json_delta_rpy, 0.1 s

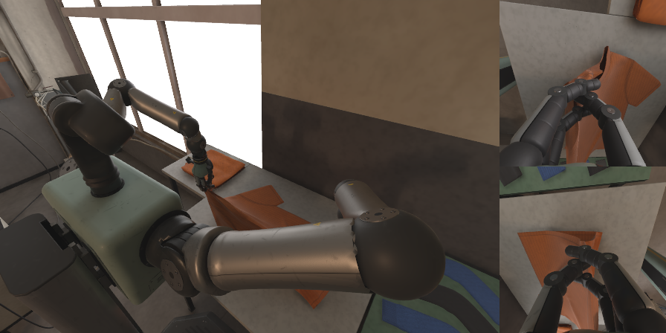R 414 -454 231, 5 1 -100, -100 6 -5, 0, tips 0 5 143, 23 -15 138, 0 16 151, -23 -15 138. L 452 153 231, 6 0 -100, 100 -6 6, 0, tips 0 -7 141, 23 15 138, 0 -19 151, -23 13 138. Base. Camera -70 -500 924, 64 50 -59, 59 -81 -4

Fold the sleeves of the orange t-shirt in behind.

{"right": {"position": {"x": 0.3, "y": -0.3, "z": 12.2}, "rotation": {"roll": -0.3, "pitch": -0.4, "yaw": 0.0}}, "left": {"position": {"x": 0.6, "y": 0.1, "z": 12.1}, "rotation": {"roll": 0.1, "pitch": -0.6, "yaw": 0.0}}}
